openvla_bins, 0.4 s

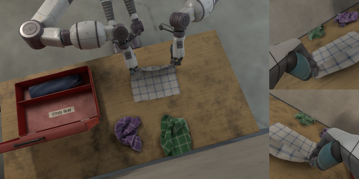R -2 -120 1216, 13 39 91, 19 89 -41, 0, tips 21 49 154, 30 65 155, 6 58 153. L 235 -173 1227, -3 42 91, -19 -89 41, 0, tips 20 -49 154, 30 -60 154, 7 -63 154. Base. Camera 2020, -4 -29 -96

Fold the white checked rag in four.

130 138 120 120 130 130 0 128 128 128 128 128 128 128 128 128 130 140 119 118 131 130 0 128 128 128 128 128 128 128 128 128 128 128 128
